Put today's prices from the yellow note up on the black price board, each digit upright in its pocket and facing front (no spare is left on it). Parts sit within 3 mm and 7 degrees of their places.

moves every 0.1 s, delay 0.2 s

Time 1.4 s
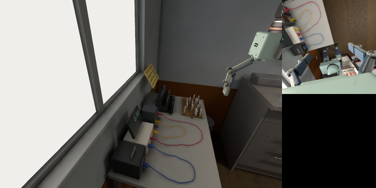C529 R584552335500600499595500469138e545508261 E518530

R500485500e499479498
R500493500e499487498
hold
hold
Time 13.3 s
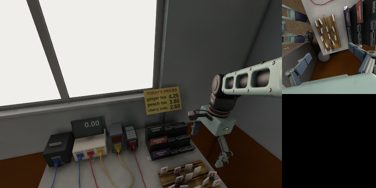C529 R562612337500600500477500597138e545508257 E518530

hold
E494504
E474521
E445544
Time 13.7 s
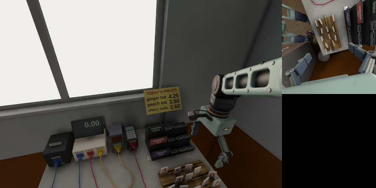C529 R562612337500600500476500597138e545508258 E518530

E422563
E418565
E437550
hold
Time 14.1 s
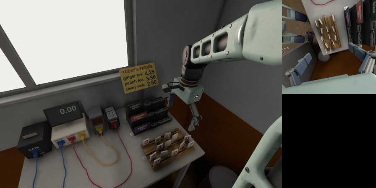C542 R530607352500600500451500587138e535503271 E502542

hold
hold
hold
hold
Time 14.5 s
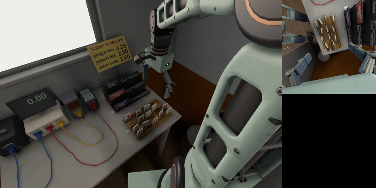C548 R514606356500600500440500580138e530501277 E495548

hold
R501501500500500500460
R503505502500500500460
R507512504500501500460
R514522509500505500460
R520530512500508500460e512505523
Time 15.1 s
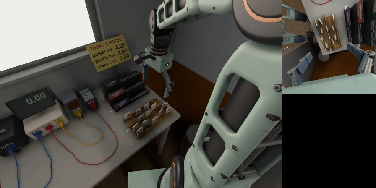C548 R516608357500600500441500580121e530501279 E495548

R524537515500510500460
R526539516501511500460
R526540515501512500460
R524538514500511500460
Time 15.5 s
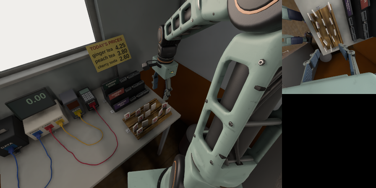C548 R525624363500600500453500588064e536505291 E495548

R519534512500507500466
R512528508501503500500
R507520504
R502512501
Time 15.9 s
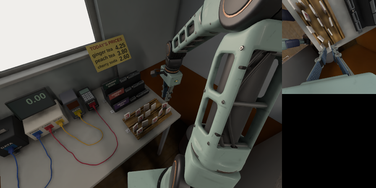C548 R534639368499600499463500593016e541510303 E495548

R500505500
hold
R500500500
hold
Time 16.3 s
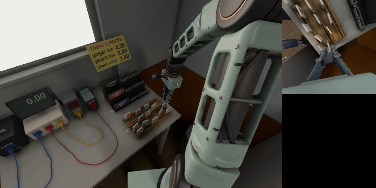C548 R534642369500600500463500593016e541512305 E495548

R500501499
R499506499
R497512499
R498519500
R500523500
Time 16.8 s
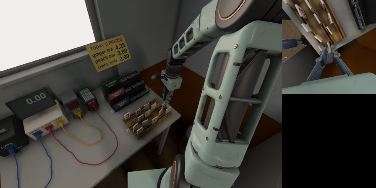C548 R534645368500600500463500593016e541512306 E495548

R500520500
R499513500
hold
R500501500
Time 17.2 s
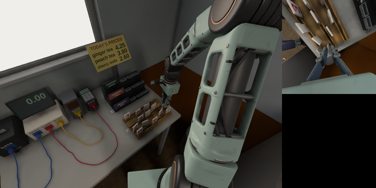C548 R533653368500600500463500593016e542516311 E495548

hold
R500500500500500500484
hold
hold
hold
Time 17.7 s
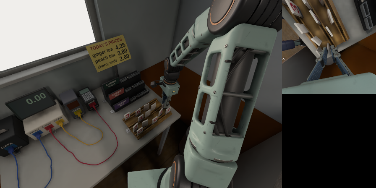C548 R533653368500600500463500593009e542516312 E495548

hold
hold
R500496500
R500490500
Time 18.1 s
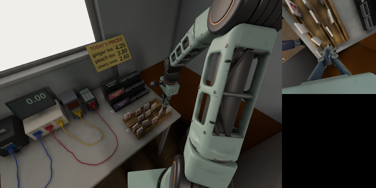C548 R533653368500600500463500593004e542516312 E495548

R500478501
R499466501
R494461507
R487467515500499500500
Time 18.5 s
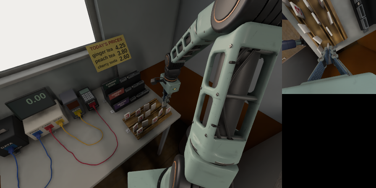C548 R533644369500600500463500593004e541512306 E495548

R479475526499497500500
R473482535499495500500
R469487539500493500500
R468487540501493500500
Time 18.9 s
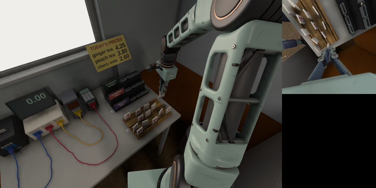C548 R525632379500600499459501591004e538513308 E495548

R468487540501493500500
R467487540501493500500
R467487540501492500500
R466486541501492500500
